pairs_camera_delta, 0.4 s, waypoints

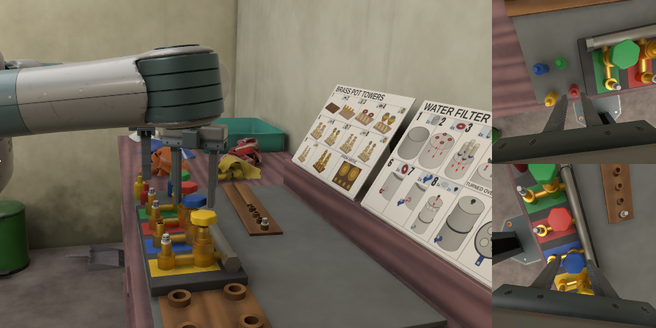R -112 77 973, -4 97 25, 99 8 -14, 64. L -278 26 1249, -4 97 25, 24 25 -94, 32. Base. Camera 1277, 4 -97 -25

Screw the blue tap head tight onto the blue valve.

R: position x=-1 y=+0 z=+0 rotation rx=-0.2 ry=+3.6 rz=+1.1 grip=-24 | L: rotation rx=+0.0 ry=+0.2 rz=-0.4 | base forward=+0 left=+1 turn_left=+0.0
